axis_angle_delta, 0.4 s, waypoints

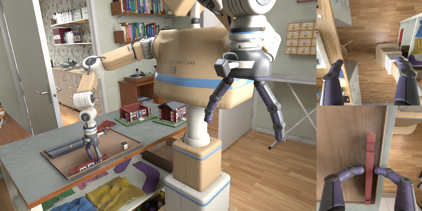R 385 -327 20, 1 0 -100, 1 100 0, 22, tips 0 -19 130, 0 19 130. L 408 392 398, 0 0 -100, 0 -100 0, 126, tips 0 75 146, 0 -74 147. Base. Camera 809 569 575, -67 -68 -30, -70 71 -5

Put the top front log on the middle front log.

right position: 0.0 0.0 0.0; gripper: 0.9; thumb: 0.0 0.7 0.0; index: 0.0 -0.8 0.0
left position: 0.0 0.0 0.0
base: 0.0 0.0 0.0
